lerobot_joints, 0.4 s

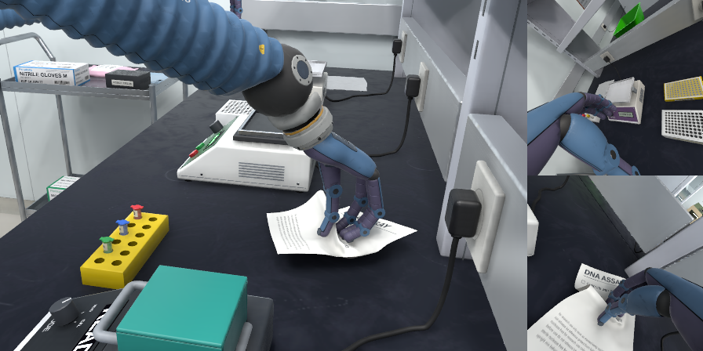R joints -4 119 -9 99 88 -36 50, 674 -741 28, -2 2 -100, 89 -45 -3, 10, tips 17 28 144, 22 50 142, 6 55 142, -10 56 137. L joints 104 13 -67 82 56 -98 60, 842 -84 245, 0 0 -100, -100 0 0, 116, tips 15 27 139, 23 -111 142, 6 -111 142, -10 -112 137. Torso joints 226. Camera 239 -1185 373, 52 75 -40, 83 -56 2
{"right_j1.pos": -4.4, "right_j2.pos": 119.4, "right_j3.pos": -9.0, "right_j4.pos": 98.8, "right_j5.pos": 87.6, "right_j6.pos": -36.3, "right_j7.pos": 50.5, "right_grip.pos": 8, "right_thumb_x.pos": 17.0, "right_thumb_y.pos": 28.1, "right_thumb_z.pos": 144.3, "right_index_x.pos": 21.7, "right_index_y.pos": 50.1, "right_index_z.pos": 141.5, "right_middle_x.pos": 5.9, "right_middle_y.pos": 55.4, "right_middle_z.pos": 142.3, "right_ring_x.pos": -10.2, "right_ring_y.pos": 56.1, "right_ring_z.pos": 137.5, "left_j1.pos": 103.7, "left_j2.pos": 13.2, "left_j3.pos": -66.9, "left_j4.pos": 82.1, "left_j5.pos": 56.3, "left_j6.pos": -98.2, "left_j7.pos": 60.0, "left_grip.pos": 100, "left_thumb_x.pos": 15.2, "left_thumb_y.pos": 26.8, "left_thumb_z.pos": 138.8, "left_index_x.pos": 23.0, "left_index_y.pos": -110.9, "left_index_z.pos": 142.2, "left_middle_x.pos": 6.0, "left_middle_y.pos": -110.9, "left_middle_z.pos": 142.1, "left_ring_x.pos": -10.5, "left_ring_y.pos": -111.6, "left_ring_z.pos": 137.4, "t1.pos": 225.9}

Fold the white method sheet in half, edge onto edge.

{"right_j1.pos": -3.5, "right_j2.pos": 120.1, "right_j3.pos": -9.3, "right_j4.pos": 98.7, "right_j5.pos": 89.2, "right_j6.pos": -36.7, "right_j7.pos": 49.3, "right_grip.pos": 8, "right_thumb_x.pos": 16.9, "right_thumb_y.pos": 27.6, "right_thumb_z.pos": 144.1, "right_index_x.pos": 21.6, "right_index_y.pos": 49.7, "right_index_z.pos": 141.4, "right_middle_x.pos": 5.8, "right_middle_y.pos": 55.3, "right_middle_z.pos": 142.2, "right_ring_x.pos": -10.2, "right_ring_y.pos": 55.9, "right_ring_z.pos": 137.4, "left_j1.pos": 103.7, "left_j2.pos": 13.2, "left_j3.pos": -66.9, "left_j4.pos": 82.1, "left_j5.pos": 56.3, "left_j6.pos": -98.2, "left_j7.pos": 60.0, "left_grip.pos": 100, "left_thumb_x.pos": 15.2, "left_thumb_y.pos": 26.8, "left_thumb_z.pos": 138.8, "left_index_x.pos": 23.0, "left_index_y.pos": -110.9, "left_index_z.pos": 142.2, "left_middle_x.pos": 6.0, "left_middle_y.pos": -110.9, "left_middle_z.pos": 142.1, "left_ring_x.pos": -10.5, "left_ring_y.pos": -111.6, "left_ring_z.pos": 137.4, "t1.pos": 225.8}
